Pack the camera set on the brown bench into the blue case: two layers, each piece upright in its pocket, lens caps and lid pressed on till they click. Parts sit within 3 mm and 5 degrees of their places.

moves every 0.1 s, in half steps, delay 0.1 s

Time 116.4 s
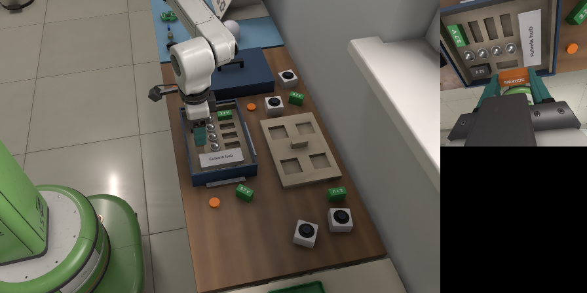C552 R480684410500600500520500402055e450605486

R500540508
R500528500
R500516500
R500508500
hold
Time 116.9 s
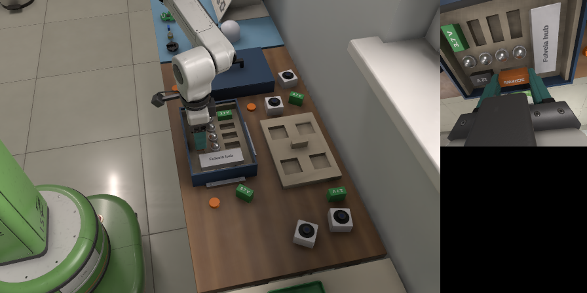C552 R480693413500600500519500402055e449605485

hold
hold
R499504499
R500510497
R500514497
R499512499
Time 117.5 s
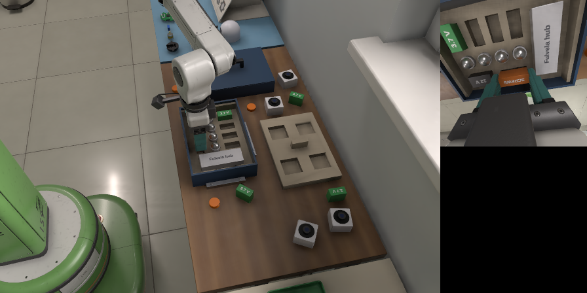C552 R480694413500600500519500402055e449606485

R499514501
R500514500
R500512500
R500510500
hold
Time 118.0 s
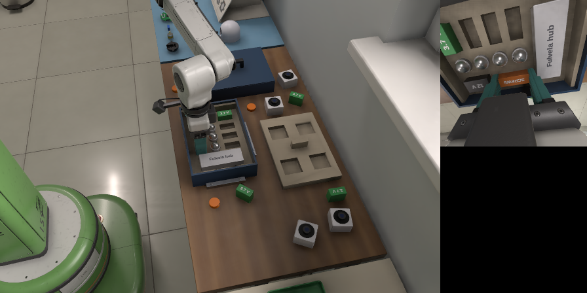C552 R479698413500600500519500402055e449608484

hold
R500500500500500500510
R500500500500500500505
hold
hold
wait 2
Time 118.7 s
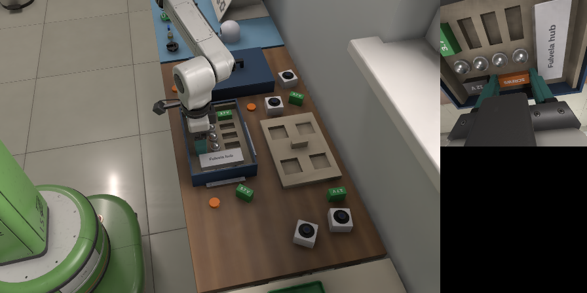C552 R479699413500600500519500402060e449608484

R500498500
R500486500
R500472500
R503456497500504500500
R507444490500512500500
R520450472500522500500
